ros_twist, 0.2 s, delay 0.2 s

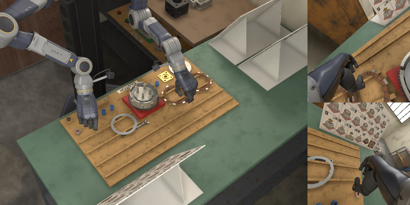R 470 -292 92, 0 0 -100, 91 -42 0, 13, tips 18 27 107, 18 66 108, 7 44 74, -10 40 66, -22 39 60. L 547 108 39, 7 0 -100, -100 0 -7, 14, tips 18 -27 107, 17 -67 108, 7 -44 74, -10 -40 66, -22 -39 60. Base. Camera 1306 -699 1303, -49 42 -76, 61 79 3

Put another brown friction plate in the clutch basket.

right_twist: {linear: {x: 0.000, y: 0.000, z: 0.000}, angular: {x: 0.00, y: 0.00, z: 0.00}}
right_gripper: {position: 0.013}
right_thumb: {thumb_x: 0.000, thumb_y: 0.000, thumb_z: 0.000}
right_index: {index_x: 0.000, index_y: 0.000, index_z: 0.000}
right_middle: {middle_x: 0.000, middle_y: 0.000, middle_z: 0.000}
right_ring: {ring_x: 0.000, ring_y: 0.000, ring_z: 0.000}
right_little: {little_x: 0.000, little_y: 0.000, little_z: 0.000}
left_twist: {linear: {x: 0.001, y: 0.000, z: -0.032}, angular: {x: 0.00, y: 0.00, z: 0.00}}
left_gripper: {position: 0.013}
left_thumb: {thumb_x: 0.000, thumb_y: 0.000, thumb_z: 0.000}
left_index: {index_x: 0.000, index_y: 0.000, index_z: 0.000}
left_middle: {middle_x: 0.000, middle_y: 0.000, middle_z: 0.000}
left_ring: {ring_x: 0.000, ring_y: 0.000, ring_z: 0.000}
left_little: {little_x: 0.000, little_y: 0.000, little_z: 0.000}
cmd_vel: {linear: {x: 0.000, y: 0.000}, angular: {z: 0.00}}
